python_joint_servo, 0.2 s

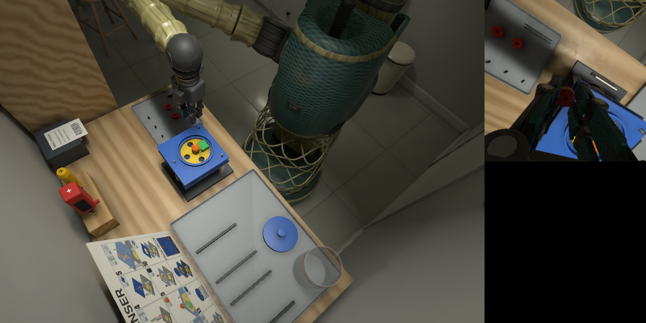R joints 123 56 83 125 117 97 -111, 543 -206 179, 0 0 -100, 1 100 0, 20. Torso joints 473. Camera 916 192 879, -42 -22 -88, -60 80 9
arm.servo_j([2.144, 0.986, 1.449, 2.174, 2.033, 1.689, -1.938])
arm.gripper.move(0.020)
torso.move(0.473)

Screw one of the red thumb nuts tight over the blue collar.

arm.servo_j([2.129, 0.887, 1.481, 2.128, 2.052, 1.679, -2.033])
arm.gripper.move(0.012)
